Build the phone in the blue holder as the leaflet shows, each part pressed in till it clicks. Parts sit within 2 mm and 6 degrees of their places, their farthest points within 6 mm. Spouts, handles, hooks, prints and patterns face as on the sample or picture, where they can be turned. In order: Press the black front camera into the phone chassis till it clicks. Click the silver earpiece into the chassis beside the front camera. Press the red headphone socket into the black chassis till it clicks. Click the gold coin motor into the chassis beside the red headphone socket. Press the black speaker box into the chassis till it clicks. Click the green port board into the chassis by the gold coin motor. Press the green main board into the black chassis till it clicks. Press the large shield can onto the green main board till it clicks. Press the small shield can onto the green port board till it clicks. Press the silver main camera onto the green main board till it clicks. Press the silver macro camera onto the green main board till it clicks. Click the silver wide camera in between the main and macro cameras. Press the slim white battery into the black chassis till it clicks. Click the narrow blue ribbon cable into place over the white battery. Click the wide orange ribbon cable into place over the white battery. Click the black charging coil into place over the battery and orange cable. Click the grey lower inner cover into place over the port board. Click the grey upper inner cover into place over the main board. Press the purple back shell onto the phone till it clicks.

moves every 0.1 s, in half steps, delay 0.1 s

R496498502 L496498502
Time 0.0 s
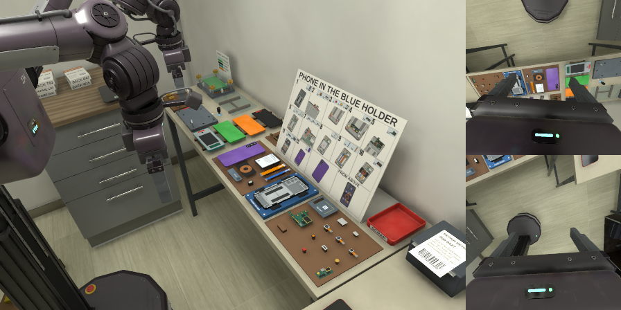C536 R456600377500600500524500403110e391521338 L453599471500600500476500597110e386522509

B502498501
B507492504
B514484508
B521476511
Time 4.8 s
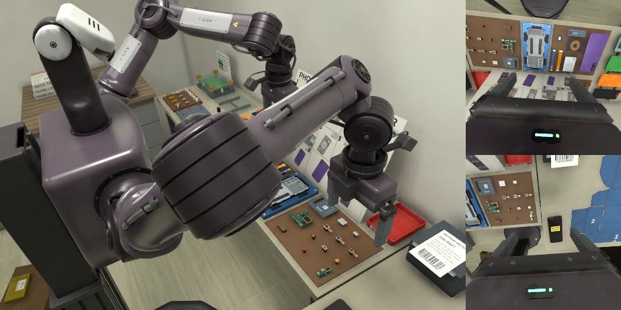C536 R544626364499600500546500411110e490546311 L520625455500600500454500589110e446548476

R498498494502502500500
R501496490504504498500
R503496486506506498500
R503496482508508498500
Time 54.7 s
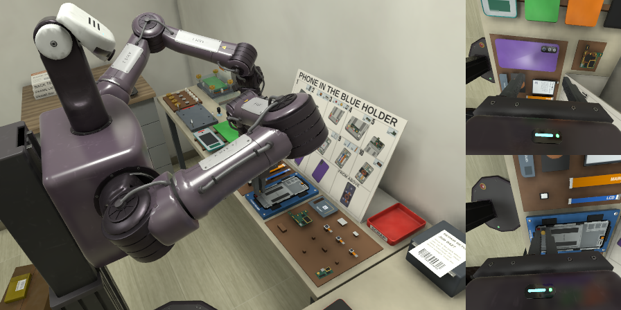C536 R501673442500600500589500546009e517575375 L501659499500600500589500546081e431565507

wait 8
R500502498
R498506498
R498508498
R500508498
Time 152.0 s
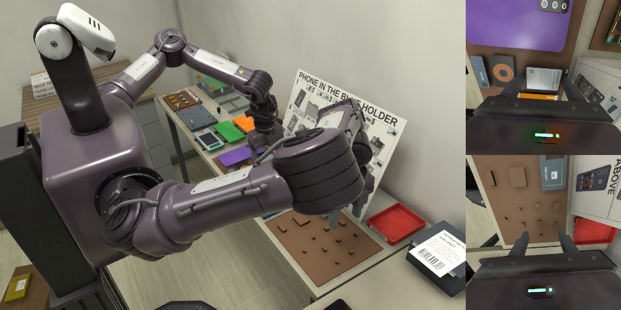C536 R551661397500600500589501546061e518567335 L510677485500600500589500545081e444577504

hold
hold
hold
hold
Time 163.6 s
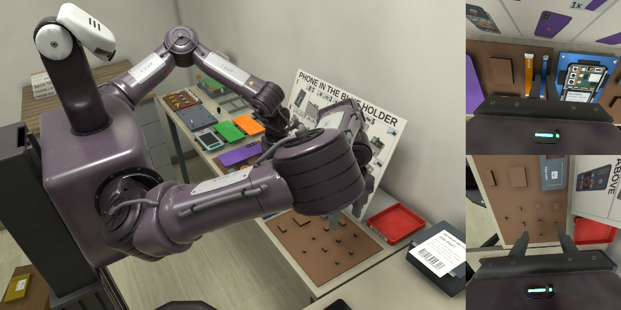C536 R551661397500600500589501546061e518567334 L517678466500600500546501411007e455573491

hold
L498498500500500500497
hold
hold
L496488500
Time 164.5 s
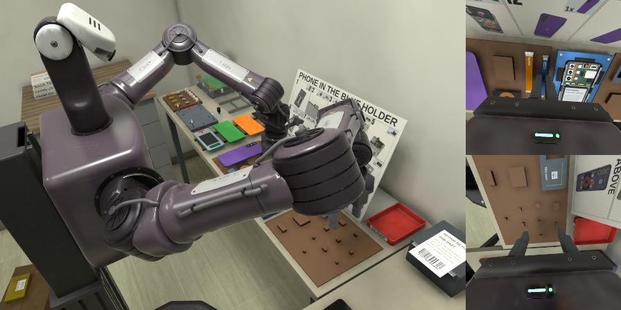C536 R551661397500600500589501546061e518567334 L517674465500600500546500411007e454571491

L481488417
L482496425
L485504445
L492504468
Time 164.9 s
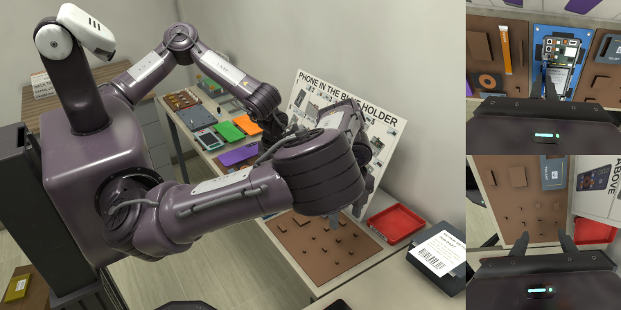C536 R551661397500600500589501546061e518567334 L514672449500600501546501411007e457570486

L495502486
L496500496
hold
hold
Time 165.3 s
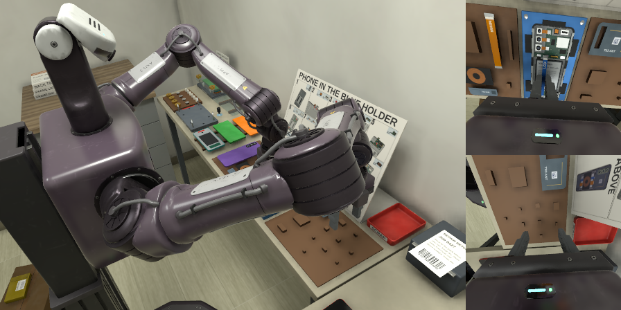C536 R551662397500600500589501546061e518567335 L513672444500600501546501411007e459571485

hold
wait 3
L496506500
L496512500500500498500
L496512500
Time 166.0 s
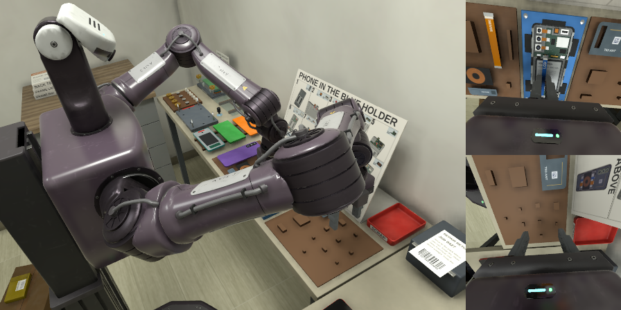C536 R551661397500600500589501546061e518567334 L513673444500600500546501411007e459571485

L498508502
L498504502
L498502500500500500505
hold
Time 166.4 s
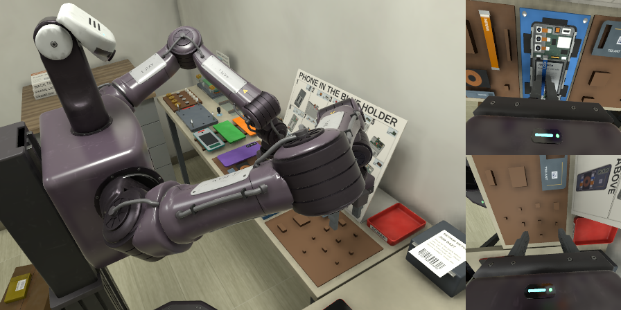C536 R551661397500600500589501546061e518567334 L513675444500600500546500411007e459572485

hold
hold
hold
L496496500
L498490498
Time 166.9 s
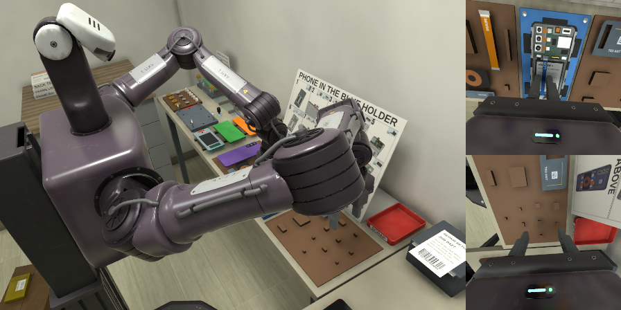C536 R551661397500600500589501546061e518567335 L513675444500600500546500411012e459572485

L502492492
L505496488
L501500490
L500504498
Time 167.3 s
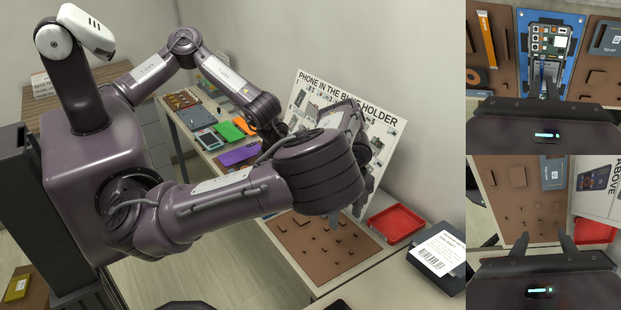C536 R551661397500600500589501546061e518567334 L514674442500600500546500411012e460572483

L498510502
L498514502
L496520500
L496526500
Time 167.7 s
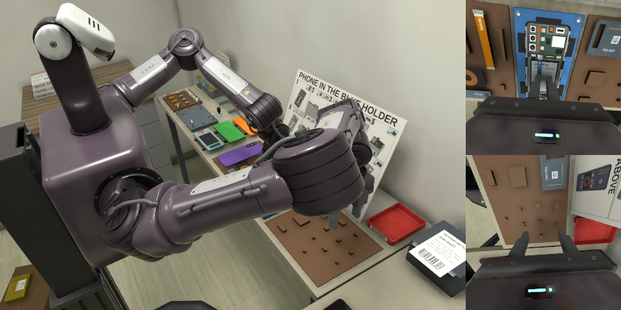C536 R551661397500600500589500546061e518567335 L514675442500600501546500411012e460573483

hold
L496526500
hold
hold
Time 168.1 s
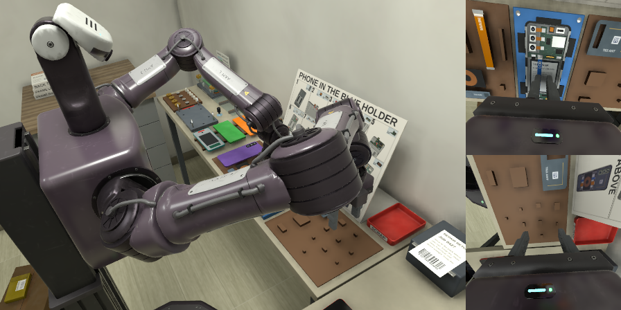C536 R551661397500600500589500546061e518567335 L514675442500600501546500411012e461573483

L496512500
L496498500
L496490500
L496484504498500498507
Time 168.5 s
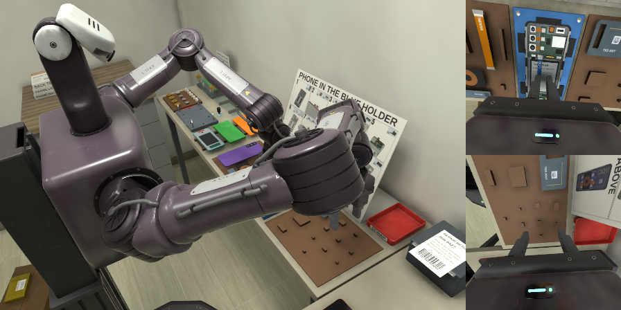C536 R552662397499600499589501546061e518568335 L514675442500600500546501411012e460573483

L493482520
L494486540
L498490564e481488521
L499494584
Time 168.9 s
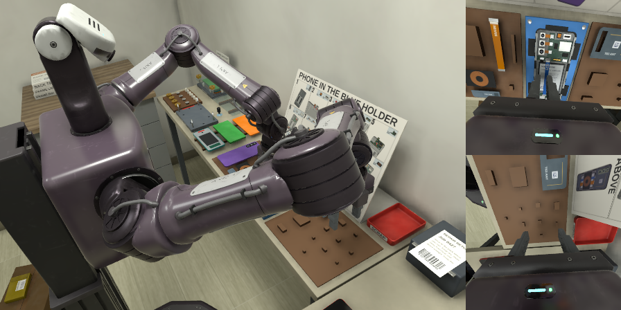C536 R551661397500600500589501546061e518567334 L514672450500600500546500411019e456570488

L499498592
L497504588
L498506570
L497506550
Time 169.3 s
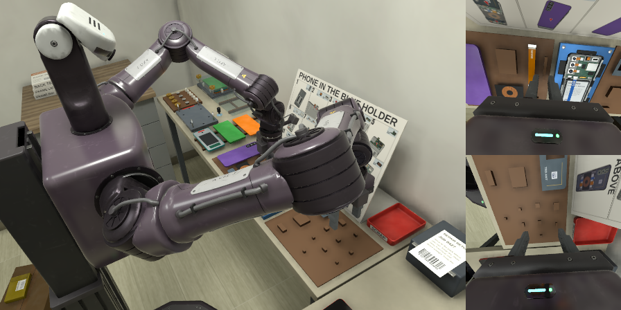C536 R551661397500600500589501546061e518567335 L514672467500600499546499411019e451570494

L496504530
L499502514
hold
hold
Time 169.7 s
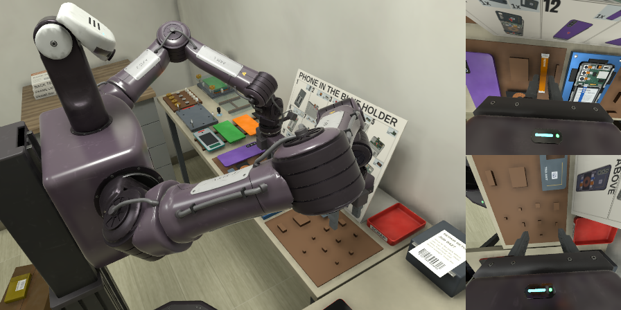C536 R551661397500600500589501546061e518567334 L514673473500600500546499411019e449571496

L496500500
hold
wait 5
L498508500
L498516500
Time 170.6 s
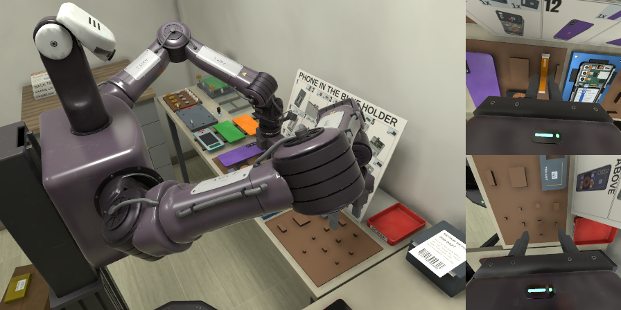C536 R551661397500600500589501546061e518567334 L514674473500600500546500411019e449571496

L498516500502500500500
L498512500
L498508498500500500500e508520502
L498504498e504522506
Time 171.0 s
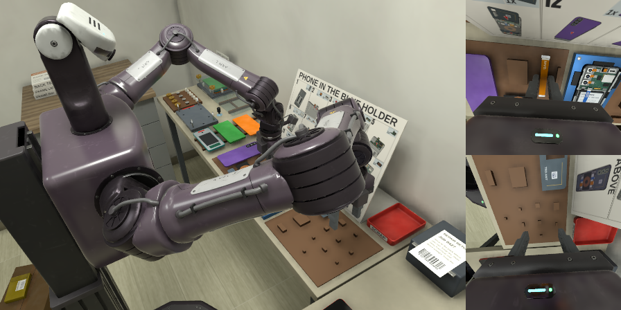C536 R551661397500600500589501546061e518567334 L514677473500600500546500411019e451574497

hold
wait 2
L496500500500500500491
hold
hold
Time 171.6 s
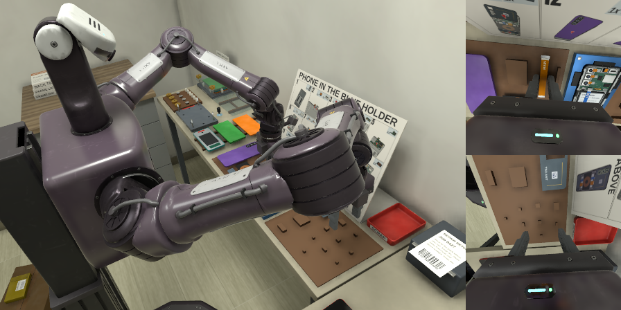C536 R551661397500600500589501546061e518567334 L514678473500600500546500411019e451575497

L498498500
hold
hold
L498498500500500500496
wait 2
L498486500
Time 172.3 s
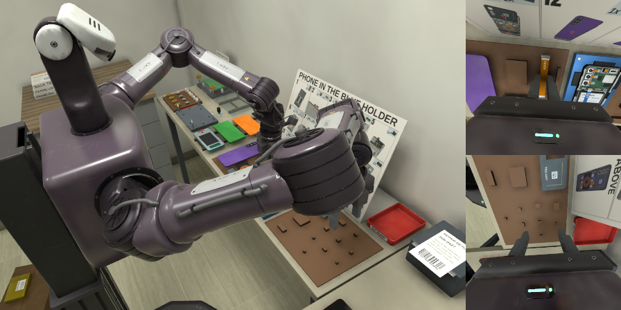C536 R551661397500600500589501546061e518567334 L514678473500600500546500411013e451575497

L498476496
L497476480
L498480458
L500482430
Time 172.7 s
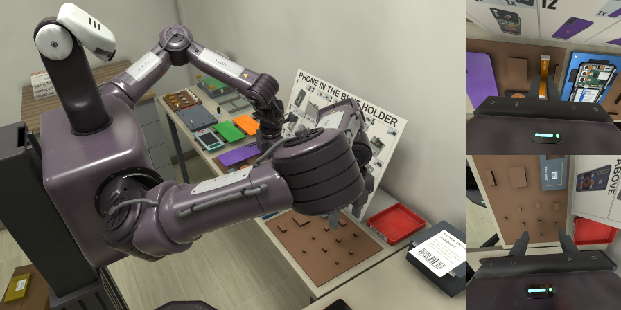C536 R551661397500600500589501546061e518567334 L514674471500600500546500411013e450573497

L501484410
L500492404
L499500408
L498504426
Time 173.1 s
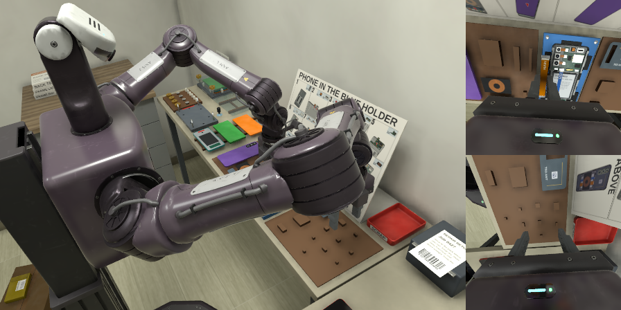C536 R551661397500600500589501546061e518567334 L515671451500600500546500411013e458573488

L499506446
L498506468
L499502486
L498500496
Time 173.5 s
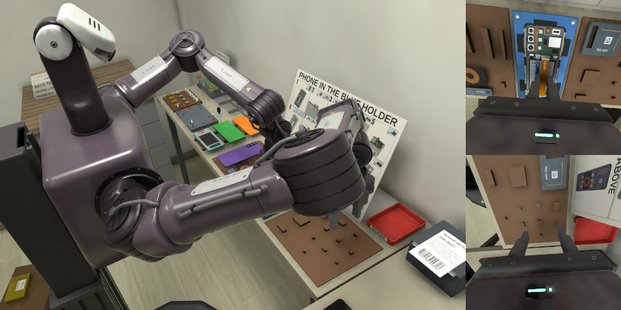C536 R551661397500600500589501546061e518567335 L515673440500600500546500411013e461574483

hold
hold
hold
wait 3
L498504502
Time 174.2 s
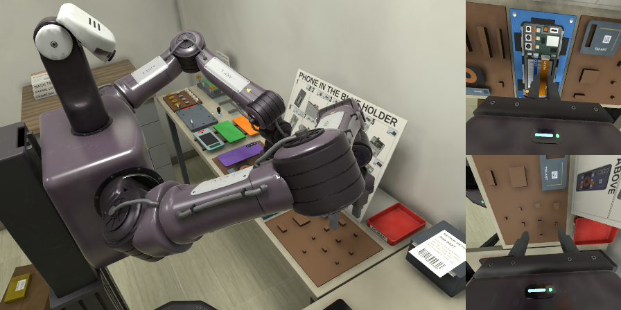C536 R551661397500600500589501546061e518567335 L515673440500600500546500411013e461574483

L496510502
L496510500
L498508500
L498504500
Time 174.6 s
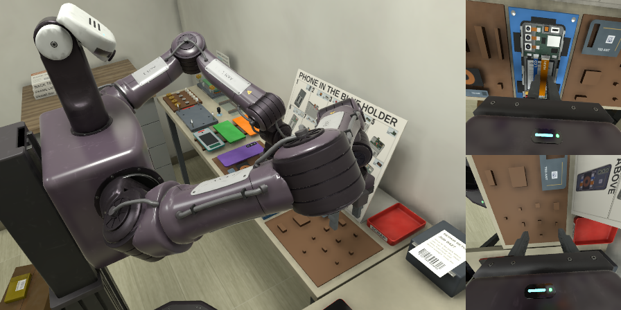C536 R551661397500600500589501546061e518567335 L515675440500600500546500411013e461575483

L496502500500500500510e502498496
L496500500500500498505
hold
L498500502500500500500
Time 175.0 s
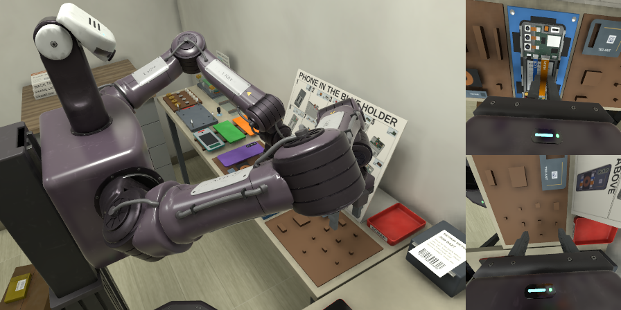C536 R551661397500600500589501546061e518567335 L515675440500600500546500411020e461575483

L498498502
L498496500
L496492502
L491492511
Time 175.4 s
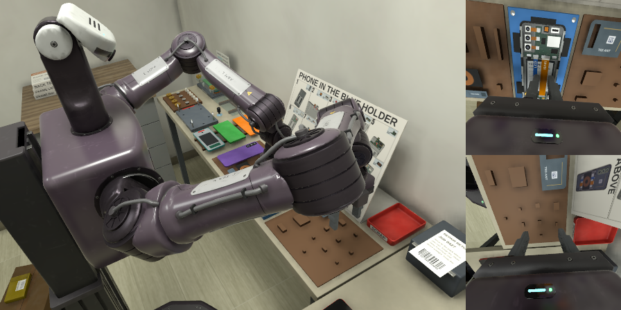C536 R551662397500600500589501546061e518567335 L515675440500600500546500411018e461575483

L487496519
L489500515
L494504506
L498510502
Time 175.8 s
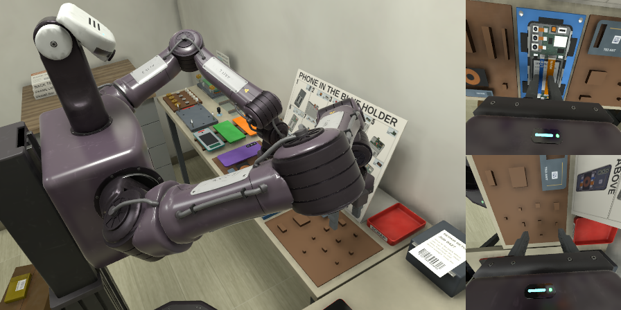C536 R551661397500600500589501546061e518567335 L513674443500600500546500411018e460574486

L498516500
L498520500
L498526500
hold
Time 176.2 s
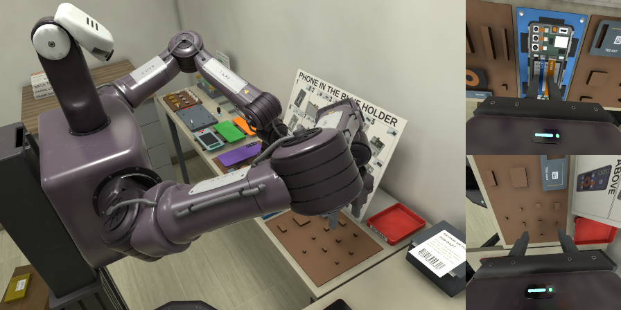C536 R551661397500600500589500546061e518567335 L513675443501600500546499411017e460575486

L498526500
hold
hold
L498512500
L498498500
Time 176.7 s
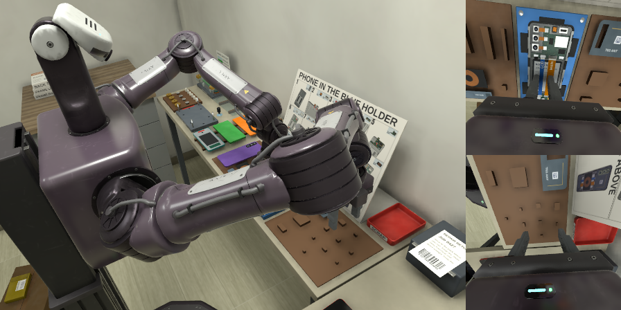C536 R551661397500600500589500546061e518568335 L513675443501600500546499411017e460576486

L498490500
L496482502500500500540
L485482515500500500540
L474486534500500498540
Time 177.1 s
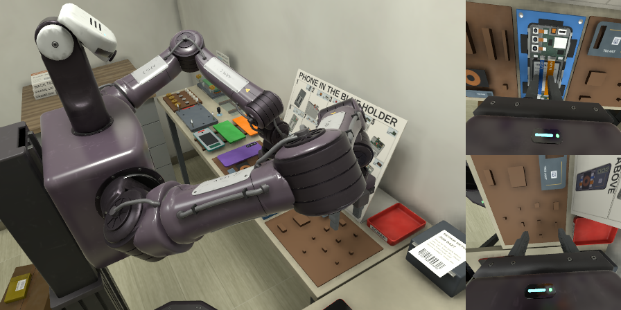C536 R552662397499600500589501546061e518567334 L513673443500600500546500411018e458574487

L461488554500500498540
L454490571500500500540e453484549
L450494575500500500528
L448498575
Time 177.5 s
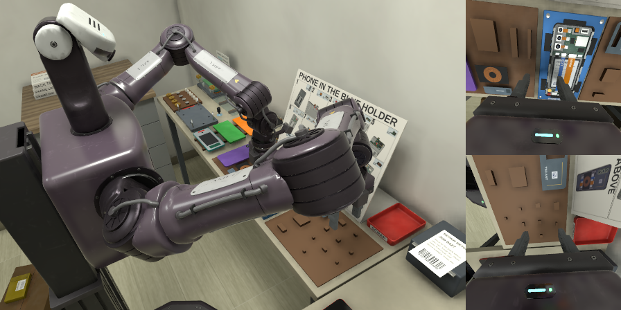C536 R551661397500600500589501546061e518567335 L506671454500600500546500411058e451571495

L448504575
L450506571
L459508559
L471508544
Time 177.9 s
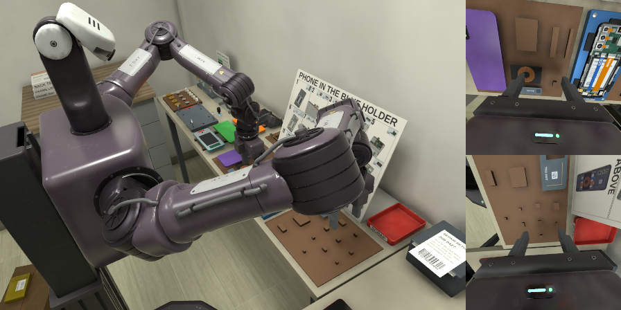C536 R551661397500600500589501546061e518567334 L496672470501600500546499411076e437571507

L481506525
L491504511
L496500502
Le508492492
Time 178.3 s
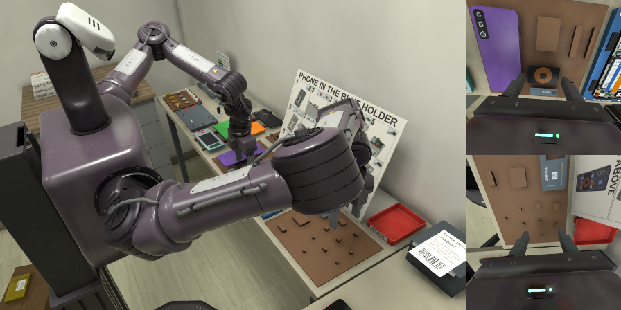C536 R551661397500600500589501546061e518567335 L491673477501600500546499411076e432572510

hold
hold
hold
hold
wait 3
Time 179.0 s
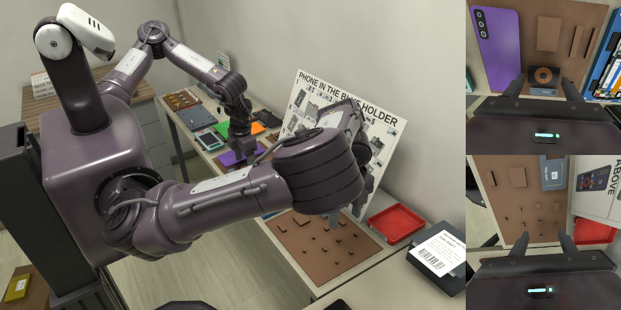C536 R551661397500600500589501546061e518567335 L491673477500600500546500411076e432571510

hold
hold
L498500498
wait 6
L498508500
L498516502
L498516502500500502500
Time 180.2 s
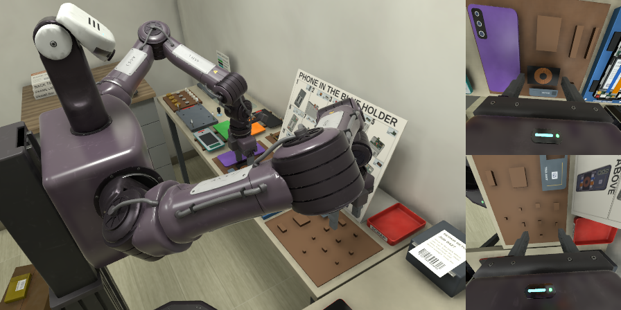C536 R551661397500600500589501546061e518567335 L491675477500600500546500411076e432571510

L500512500
L500508498
L498504498
hold
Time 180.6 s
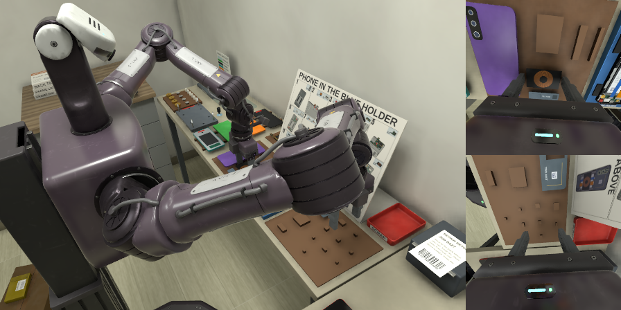C536 R551661397500600500589501546061e518567335 L492677477499600500546500411076e434573509

hold
L498498500500500498490
hold
hold
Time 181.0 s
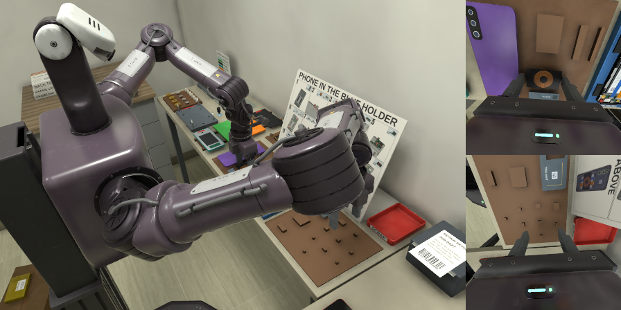C536 R551661397500600500589501546061e518567335 L492677477500600500546500411076e434573510

hold
hold
hold
L498488498
L500476496
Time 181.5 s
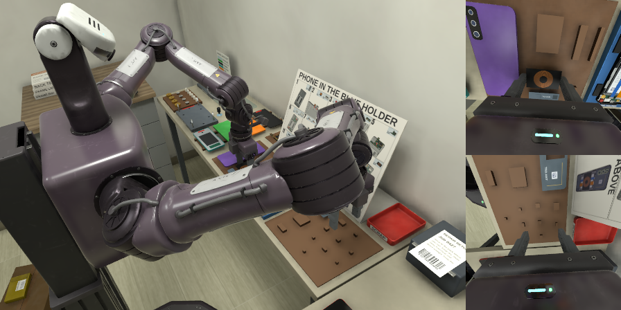C536 R551661397500600500589501546061e518567335 L492677477500600500546500411070e433573510

L509476483
L520482467
L533484444
L544484429
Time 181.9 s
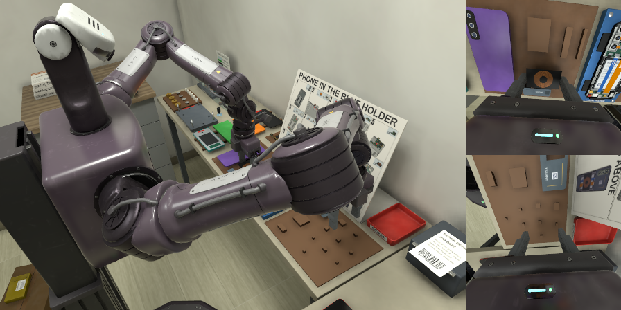C536 R551661397500600499589501546061e518567335 L495673472500600500546500411070e436571508

L550486423
L550492423500500500500
L548500423e564504436
L546504425
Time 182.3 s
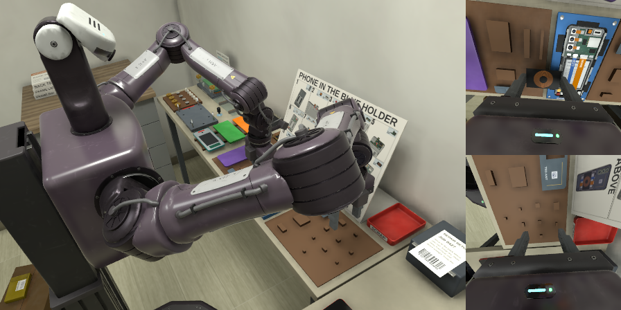C536 R551662397500600499589501546061e518567335 L506671455499600500546500411070e449571497

L536506440
L525508456
L513504477
L503502490
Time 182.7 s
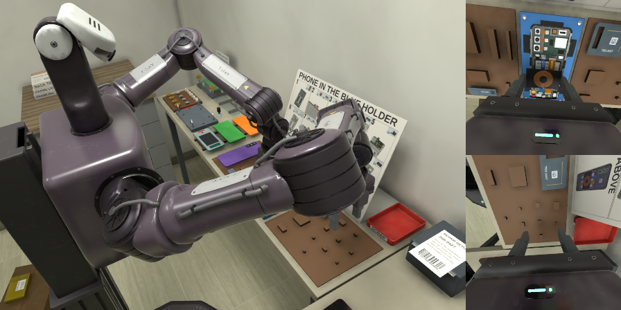C536 R551662397500600500589501546061e518567335 L514672443500600500545500411070e459573486

hold
L498498500
hold
hold
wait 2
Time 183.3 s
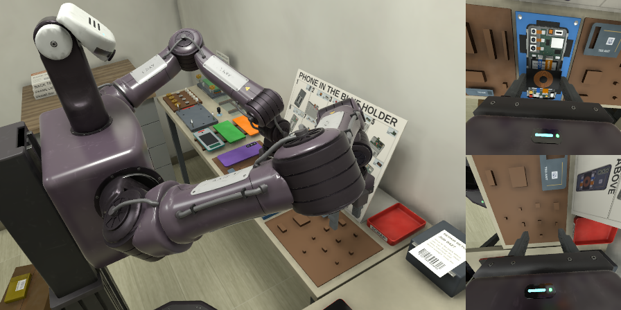C536 R551661397500600500589501546061e518567335 L514672442500600500546500411070e460573485

hold
L496498502
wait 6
L496506500
L496510500
